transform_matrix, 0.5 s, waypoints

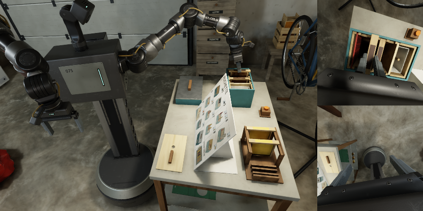R 457 -9 310, 0 0 -100, 0 -100 0, 110. L -61 853 169, 6 24 -97, 97 -23 0, 19. Base. Camera 1011 381 846, -77 -3 -64, 4 99 -10
right matrix: 1.000 0.000 0.000 0.457 0.000 -1.000 0.000 -0.009 0.000 0.000 -1.000 0.310; gripper: 0.110
left matrix: 0.227 0.972 0.056 -0.061 0.943 -0.234 0.238 0.853 0.244 -0.001 -0.970 0.169; gripper: 0.019
base: 0.000 0.000 0.000

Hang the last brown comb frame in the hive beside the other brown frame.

right matrix: 1.000 0.000 0.000 0.457 0.000 -1.000 0.000 -0.010 0.000 0.000 -1.000 0.310
left matrix: 0.226 0.973 0.054 -0.061 0.943 -0.232 0.239 0.853 0.245 -0.003 -0.970 0.155; gripper: 0.000
